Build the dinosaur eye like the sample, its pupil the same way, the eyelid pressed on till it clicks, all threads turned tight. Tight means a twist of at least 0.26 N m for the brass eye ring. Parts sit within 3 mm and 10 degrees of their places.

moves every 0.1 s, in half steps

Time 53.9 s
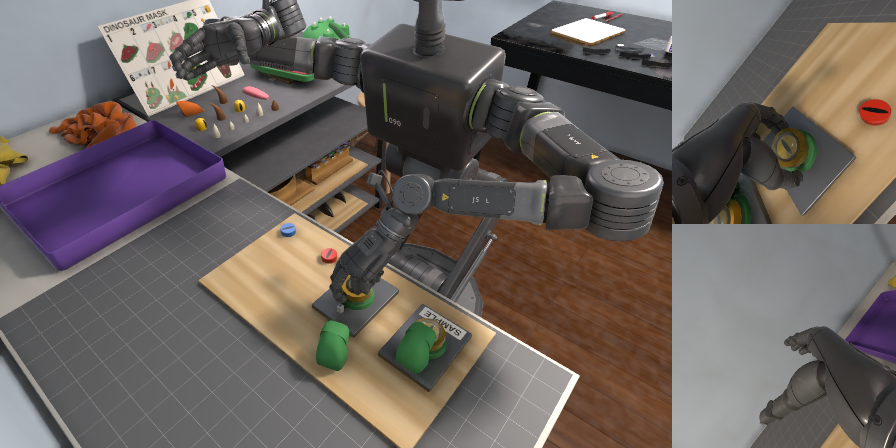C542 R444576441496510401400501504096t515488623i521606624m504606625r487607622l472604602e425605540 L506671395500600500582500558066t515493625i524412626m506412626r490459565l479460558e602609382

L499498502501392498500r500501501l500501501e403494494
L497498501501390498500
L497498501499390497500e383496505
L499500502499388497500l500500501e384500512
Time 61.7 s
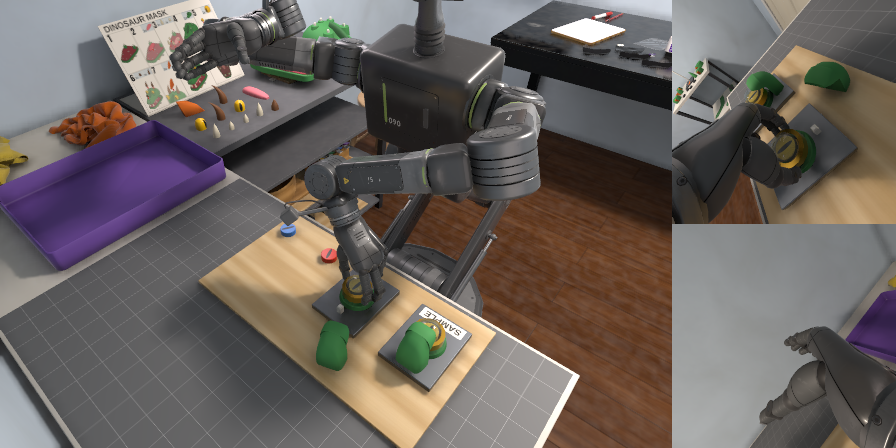C542 R444576441496510401400501504096t515488623i521606624m504606625r487607622l472604602e425605540 L505672395500600500443500582056t515488625i524417625m506417626r490460566l479461559e558597390

L501498503500558500500t502475496i499510499m500510497r500500497
L502498501499582502500t502468492i499516498m500516496l501500497e548478490
L504498502501596503500t502470493r500500497
L504498502501606503500t502467491i499520497m500520495r500500497l501499497
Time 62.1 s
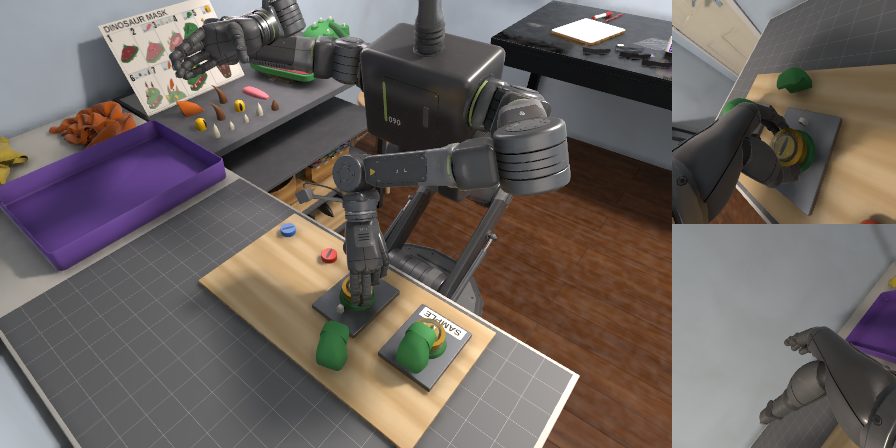C542 R444576441496510401400501504096t515488623i521606624m504606625r487607622l472604602e425605540 L505672395500600500497500600052t515485624i524418625m506417625r490460562l479461556e567593388

L504498502499608502500r500500497e597498480
L502498501499608502500r500500497l500500498
L502498501499608502500r500500497l500500498e609506489
L502500501499608502500
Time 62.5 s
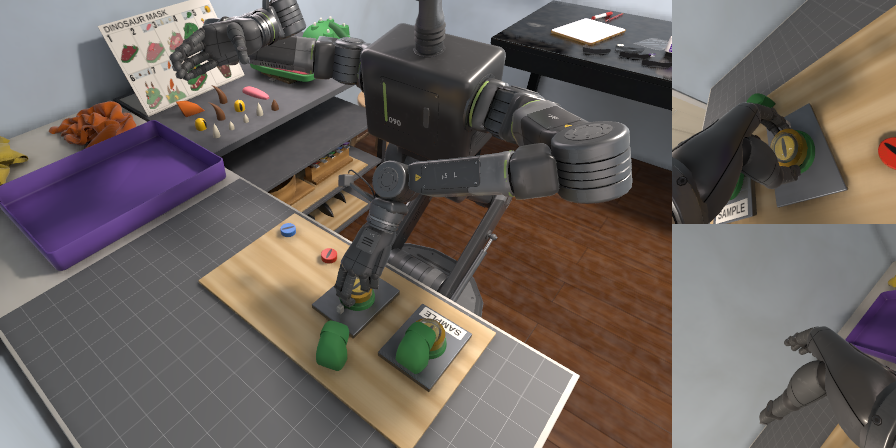C542 R444577441496510401400501504096t515488623i521606624m504606625r487607622l472604602e425605540 L506672395500600500565500576052t515485624i525419625m506418625r491460559l479460553e587594384

L504498502499606502500
L502498501501592503500t503466491i498518497r499499499l500499499e560492508
L502500501502576501500
L502498501500568500500
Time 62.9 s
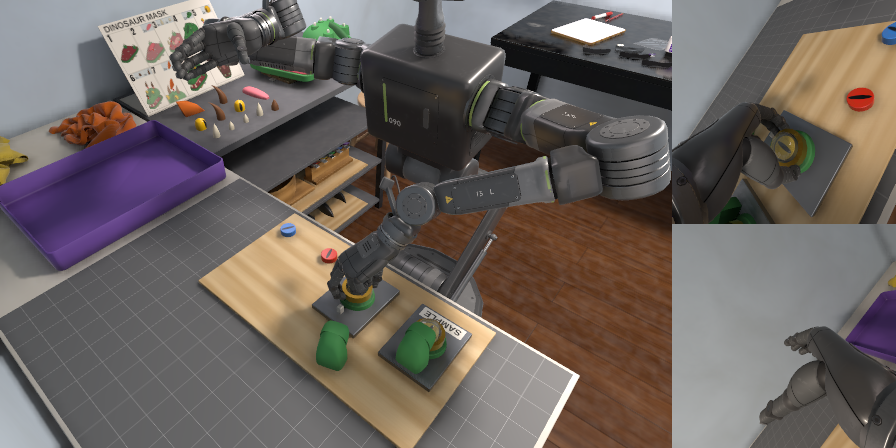C542 R444576441496510401400501504096t515488623i521606624m504606625r487607622l472604602e425605540 L506672395501600500597499525052t515485624i524419625m506418625r490460557l479459552e600593385

L500498500499562502500r500499499l500499499
L500498500499560502500e512534492
Re501500498 L500498500499560502500e517564485
L500498500499560502500m500518496r500498499e511582483
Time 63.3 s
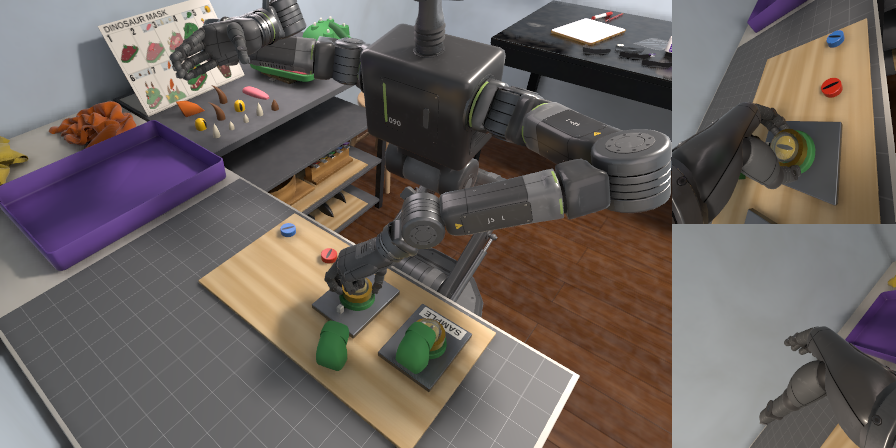C542 R444576441496510401400501504096t515488623i521606624m504606625r487607622l472604602e425605540 L506672395501600500599499484052t515486624i524419625m506419625r490459557l478458551e603598384

L501498498499570502500
L501498498499576502500
L500498500499574502500
L501500503499564502500
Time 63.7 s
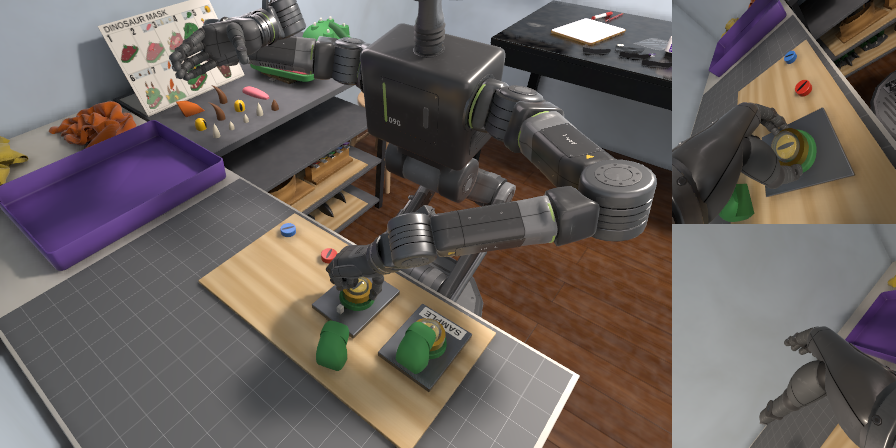C542 R444577441496511401400501504096t515488623i521606624m504606625r487607622l472604602e425605540 L506672394500600500580500440052t518486624i524418625m506420625r490457556l478458551e600609382

L501500503499554502500
L503500503499546502500t497465491
L503500503500536500500
L505498504500526500500t493466491m501515496
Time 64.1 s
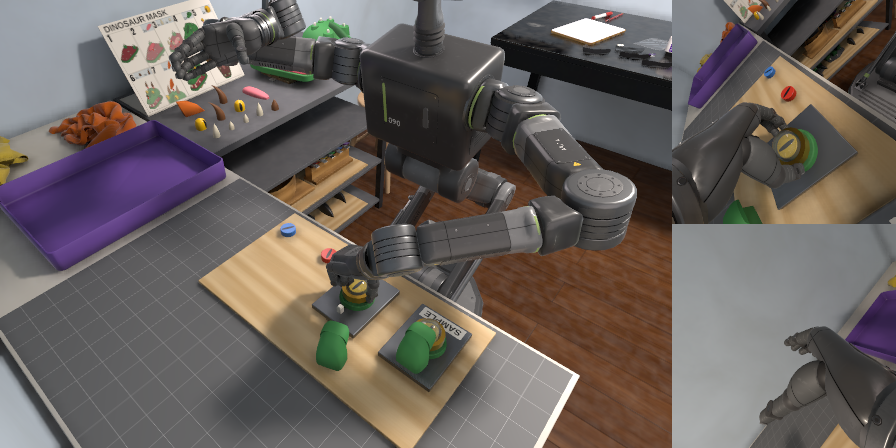C542 R443577441496510401400501504096t515488623i521606624m504606625r487607622l472604602e425605540 L505673394500600500561500421051t521486624i523418625m505421625r490457556l478458551e594613381

L504498502500494500500
hold
Lt492465491
hold
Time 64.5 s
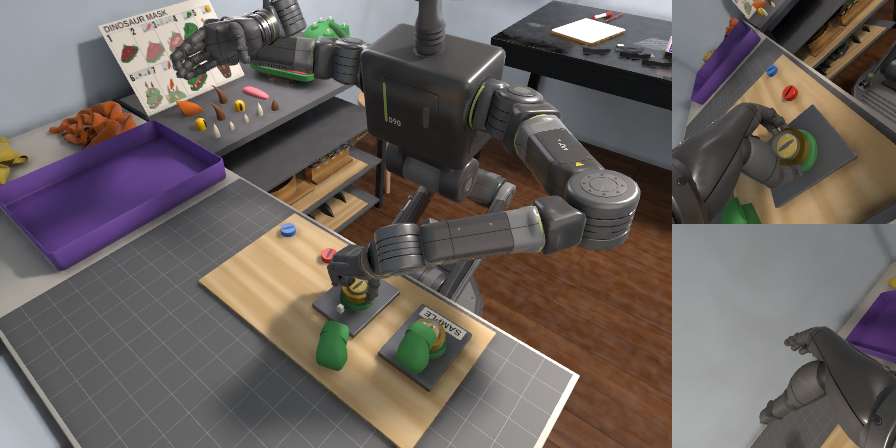C542 R444576441496510401400501504096t515488623i521606624m504606625r487607622l472604602e425605540 L505673394499600500566500424051t517485624i523418625m505420625r490457556l478458551e595613381

hold
L502496501t496477496i500512499m501510498
Lt499495500i500503500m500503500
L501494503t500501500i500499500m500499500
L502490501t500501500i500499500m500499500
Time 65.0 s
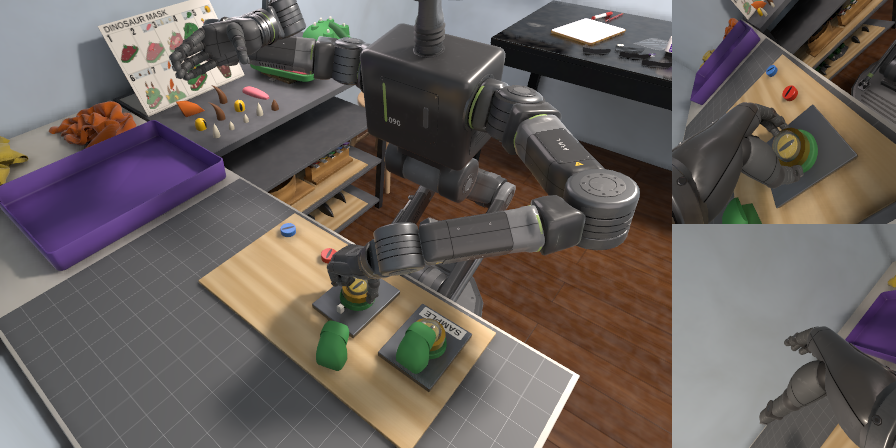C542 R444576441496510401400501504096t515488623i521606624m504606625r487607622l472604602e425605540 L505672394500600500565500424055t518488625i523416625m505419626r490457556l478458551e595613381

L502478501t500501500i500498500m500498500
L500464496499498502500t500502500i500498500m500498500
L490450476500490500500t499508500i500494500m500494500r500501502l500501501
L481446451500480500500t498506500i500495500m501495500r500503503l500501504e488474502
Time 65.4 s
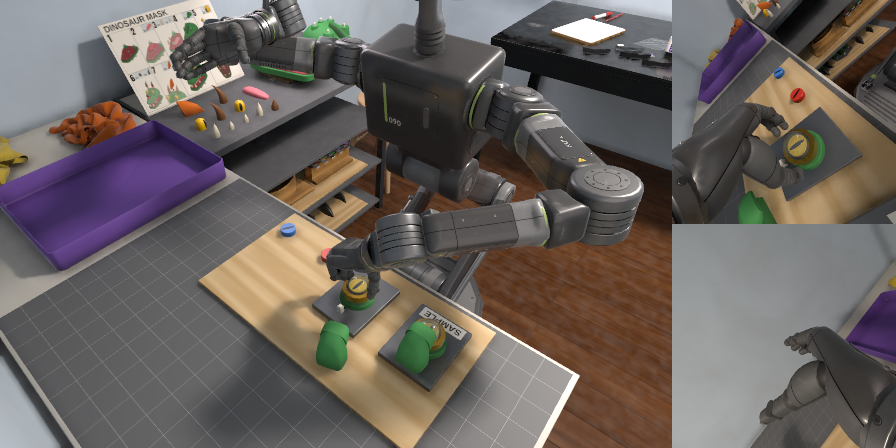C542 R444576441496510401400501504096t515488623i521606624m504606625r487607622l472604602e425605540 L504665391499600500568500427064t517492625i523412625m505414626r490458557l478459552e595611381

L469452424500470500500i500498500m501497500r500502506l500501503e478476502
L463464411500462500500t499500500i500502500r500501504l501501505e471480501
L464476409500460500500i500503500r500500503l500500503
L466482414500464500500r500500502l500500503
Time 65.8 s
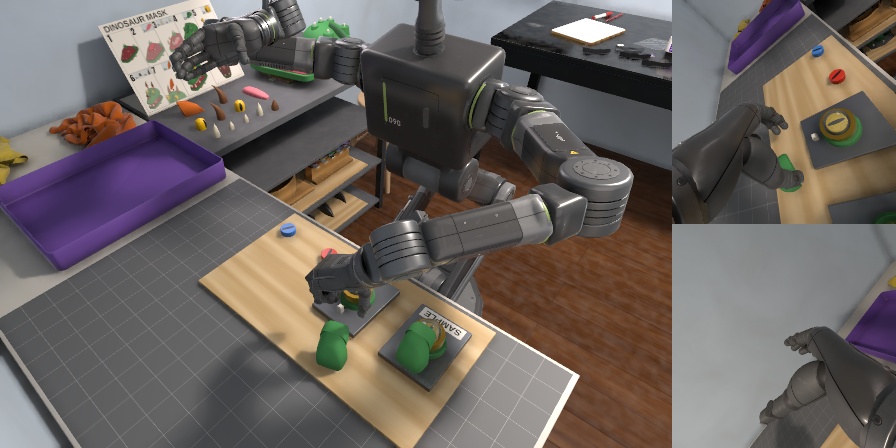C542 R444577441496511401400501504096t515488623i521606624m504606625r487607622l472604602e425605540 L497659373500600500584500446066t516494625i523413625m506413626r490460562l478460557e590607381

L471490425498468499500t499499500r500500502
L475496440498474499500r500500502
L485508459498482499500r500500502l501500501
L492518477499490502500r500500502
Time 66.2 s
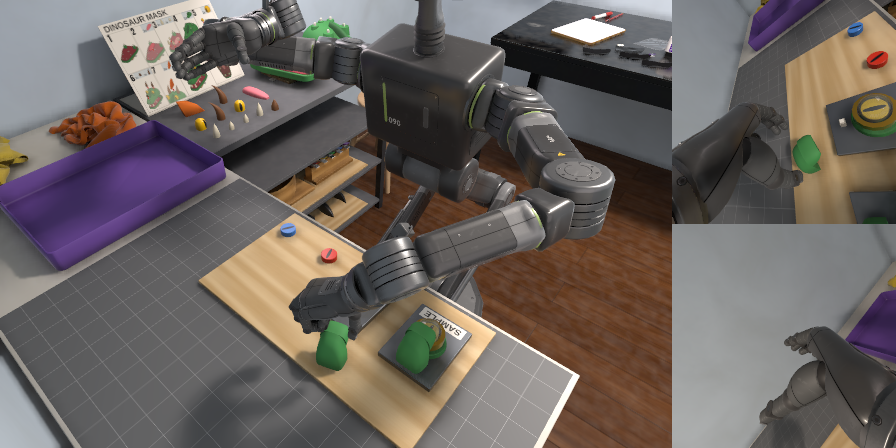C542 R444576441496510401400501504096t515488623i521606624m504606625r487607622l472604602e425605540 L493659362500600500592500460065t515493625i523413625m506413626r490460565l478460559e584608382

hold
L501504498l500501501
hold
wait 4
L501498503
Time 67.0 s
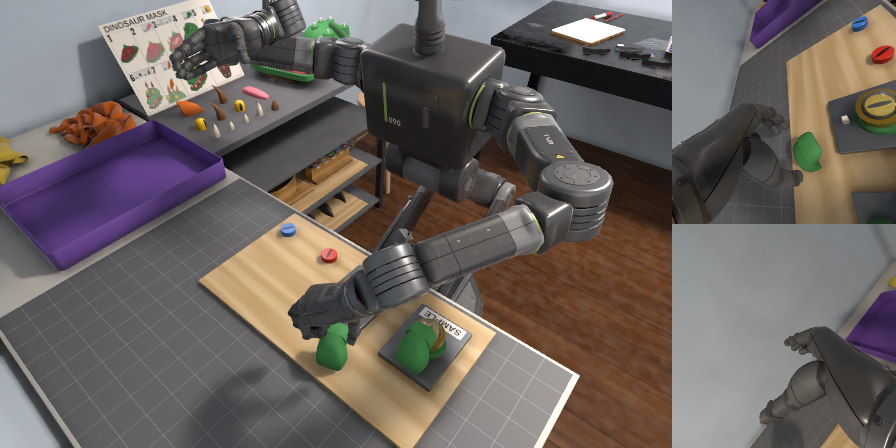C542 R444576441496510401400501504096t515488623i521606624m504606625r487607622l472604602e425605540 L492661362499600500592500461065t515493625i523413625m506413626r490460566l478461560e584609381

hold
L501498503
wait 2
L504512502501498498500
L504528502e500508500
L504546502e498514499
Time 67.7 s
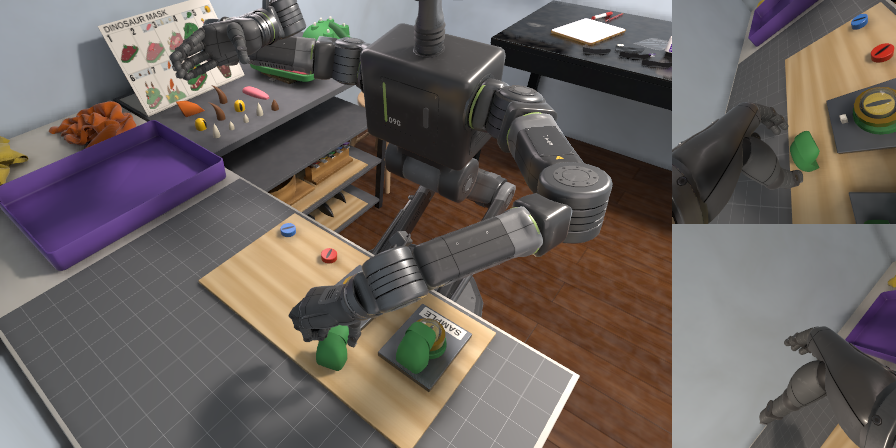C542 R444576441496510401400501504096t515488623i521606624m504606625r487607622l472604602e425605540 L493664362500600500592500462065t515493625i523413625m506413626r490460566l478461560e584610381

L504548502500498500500
L504542502
L504532502
hold
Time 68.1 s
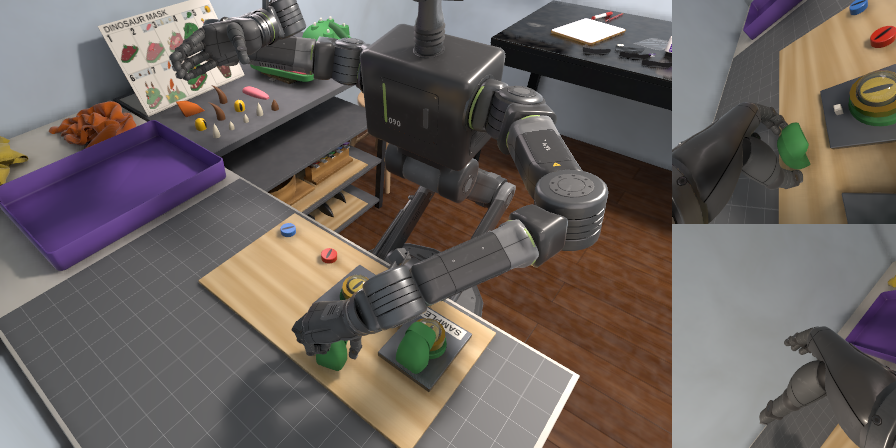C542 R444576441496510401400501504096t515488623i521606624m504606625r487607622l472604602e425605540 L493672362500600500593500463065t515493625i523413625m506413626r490460566l478461560e584613381

L501504503
hold
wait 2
Lt500497500i500505500m500506500
Lt500491500i500511500m500511500
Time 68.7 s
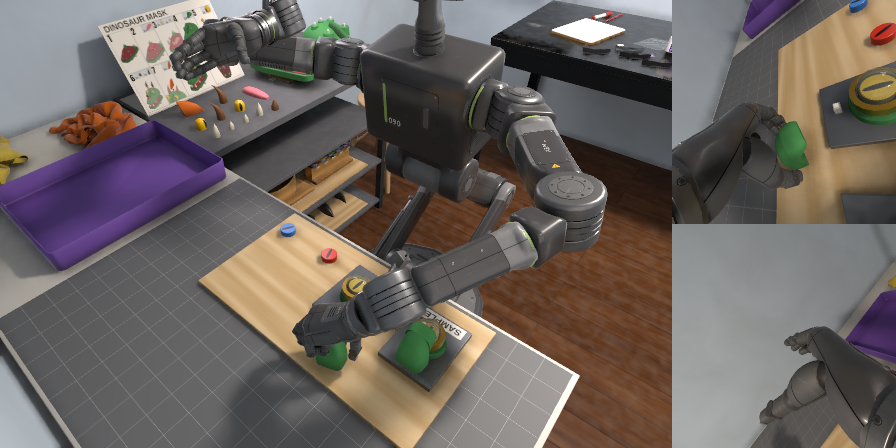C542 R444576441496510401400501504096t515488623i521606624m504606625r487607622l472604602e425605540 L493673362500600500593500463060t515492625i523416625m506416626r490460566l478461560e584614381

Lt500490500i500512500m500512500
Lt500490500i500512500m500513500
Lt500490500i500505500m500506500
Lt500501499i500501499m500501499
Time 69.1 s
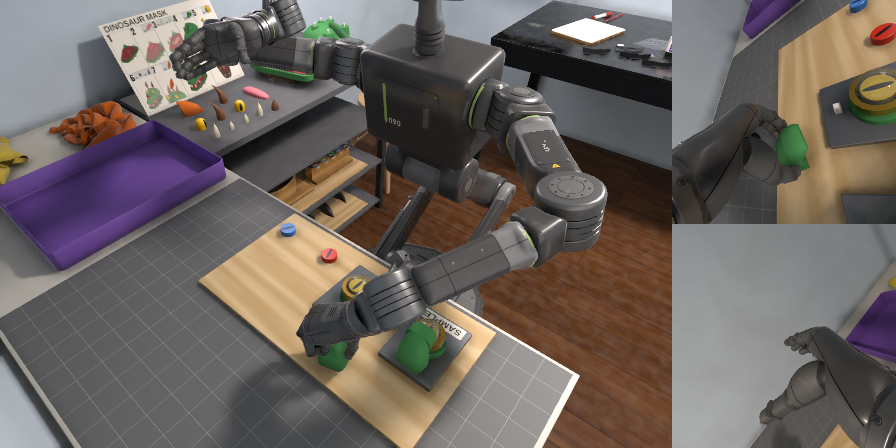C542 R444576441496510401400501504096t515488623i521606624m504606625r487607622l472604602e425605540 L493673362500600500593500463044t515485625i524425626m506427626r490460566l478461560e584613381

Lt501487497i499506498m500506497r500500499l500500499
Lt502473494i499514497m500513495r500500497l501500497
Lt504463489i498519496m500517494
Lr500500497l501499497
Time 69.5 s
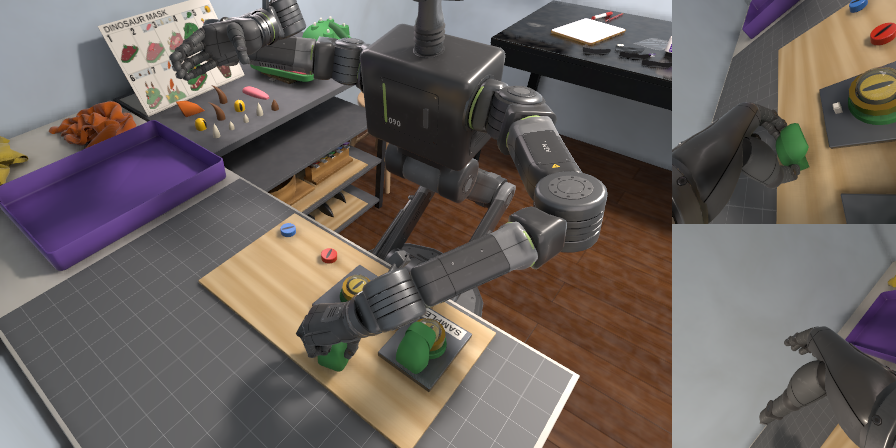C542 R444576441496510401400501504096t515488623i521606624m504606625r487607622l472604602e425605540 L493673362500600500593500463041t515483624i524426625m506428625r490460563l479461557e584614381

L501490503t504463489i498520495m499519494r500500497l501500497
L501476503i498521495l500500498
L504460512500506500500r500500497l500500498
L507450531500514500500
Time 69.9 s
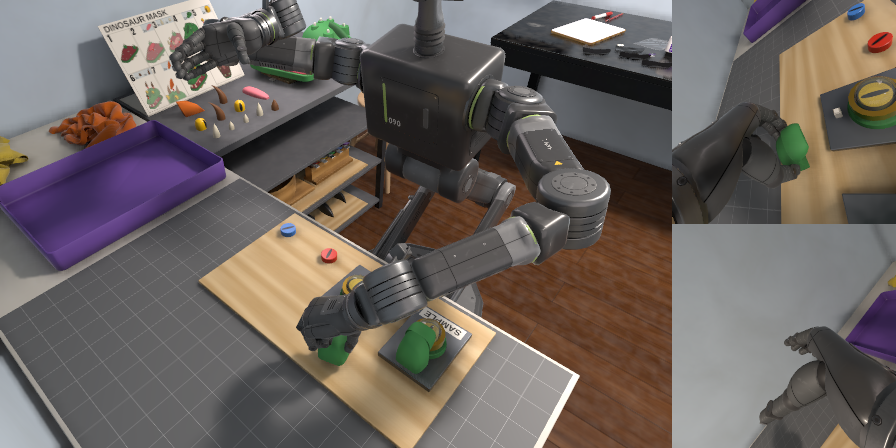C542 R444576441496510401400501504096t515488623i521606624m504606625r487607622l472604602e425605540 L493668363501600500592500460041t515484624i524427625m506429625r490460560l479460554e584612381

L511452552500522500500t503462488i498520495r500499497l500499498e510474502
L514462571500530500500
L518474577500532500500
L515486573500532500500r499499499l500499499
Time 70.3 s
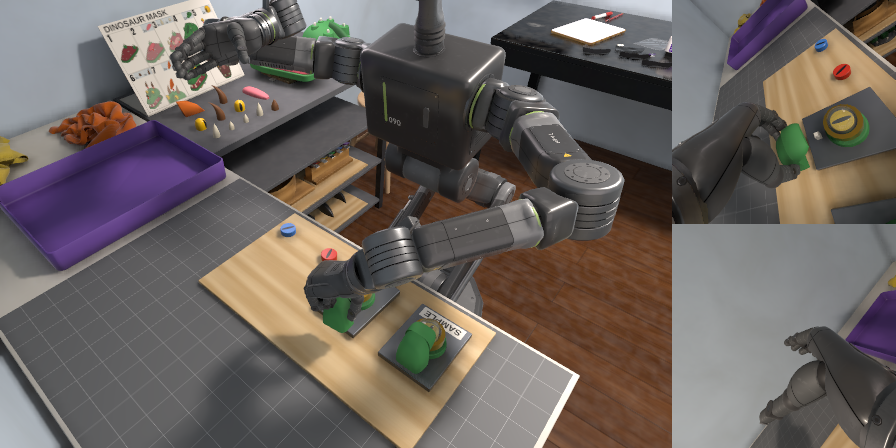C542 R444576441496510401400501504096t515488623i521606624m504606625r487607622l472604602e425605540 L496662376500600500582499443041t515484624i524427625m506429625r490459557l479460552e587608381

L513492562500526500500
L511500552500522500500
L509508536500514500500t503463488m500518493r500499499l500499499
L505514519502508501500
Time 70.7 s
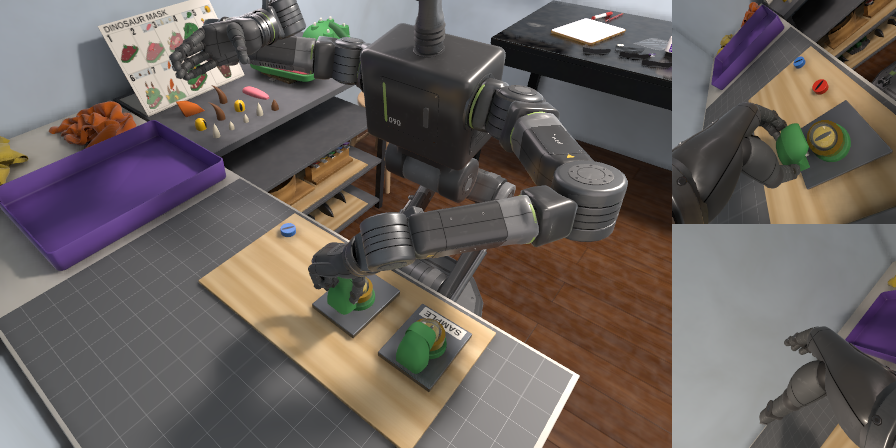C542 R444576441496510401400501504096t515488623i521606624m504606625r487607622l472604602e425605540 L498662385500600499574499433041t515484624i524426625m506429625r490458556l478458551e589609381

L503512508
L502506501
hold
hold
L501498503
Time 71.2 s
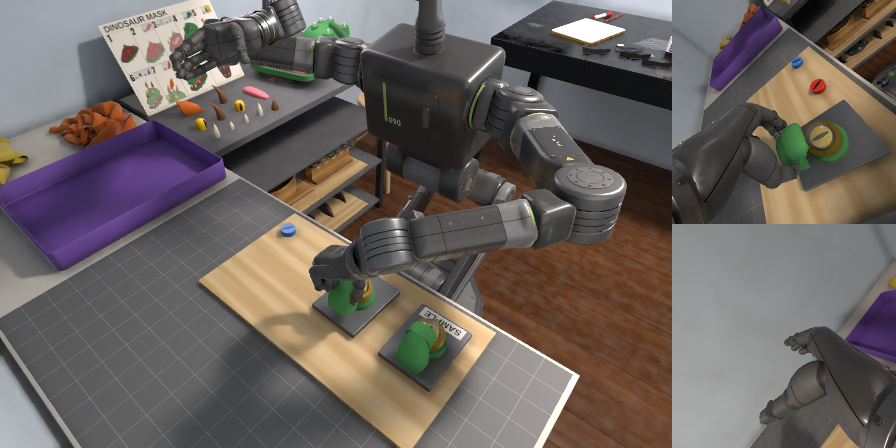C542 R444576441496510401400501504096t515488623i521606624m504606625r487607622l472604602e425605540 L498664386500600500573500432041t515484624i524427625m506429625r490458556l478458551e589610381

L501498503e496492500
L498498504499498497500
L495496507500496496500
L496500505
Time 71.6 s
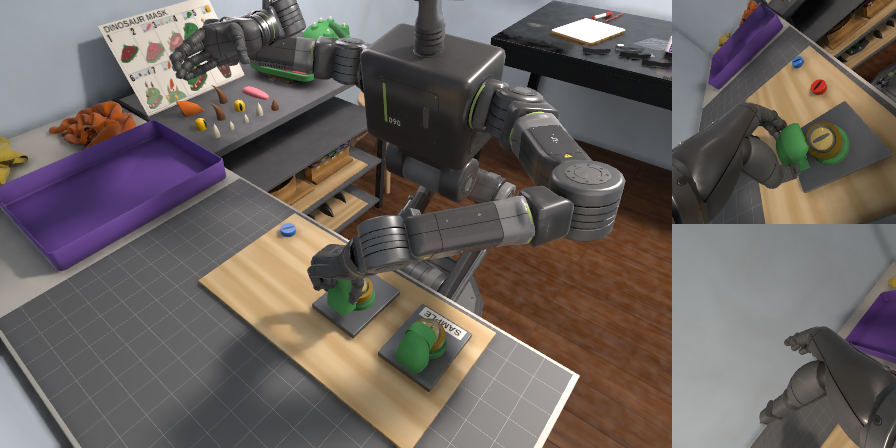C542 R444576441496510401400501504096t515488623i521606624m504606625r487607622l472604602e425605540 L497664386502600500575499433041t515484624i524427625m506429625r490458556l478458551e588608381

L498504504
L502506501
L501506503
L502508501
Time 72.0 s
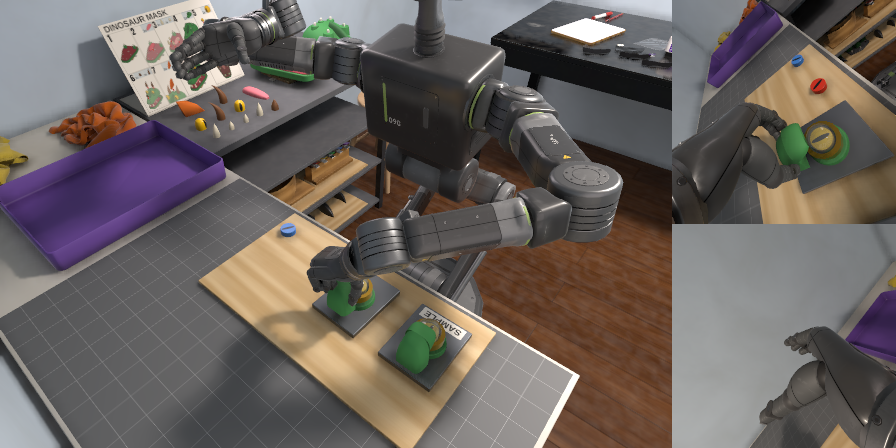C542 R444576441496510401400501504096t515488623i521606624m504606625r487607622l472604602e425605540 L497666386502600500575499434041t515484624i524427625m506429625r490458556l478458551e587609381

L501510503
L502510501
L502510501
L502508501t503464489i498519495r500499500
